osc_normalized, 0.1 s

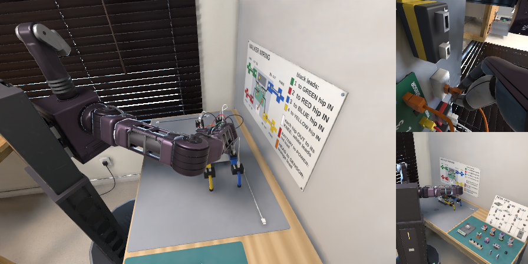R 382 -304 112, 64 49 -59, -64 76 -6, 0, tips 14 30 105, 14 47 106, 5 37 53, -8 36 47, -18 35 43. Base. Camera -155 -695 646, 64 49 -60, 56 -83 -8

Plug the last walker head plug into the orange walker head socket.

[0.002, -0.001, -0.011, 0.043, 0.036, -0.021, 1.00, 0.000, 0.000, 0.000, 0.000, 0.000, 0.000, 0.000, 0.000, 0.000, 0.000, 0.000, 0.000, 0.000, 0.000, 0.000, 0.000, 0.000, 0.000]
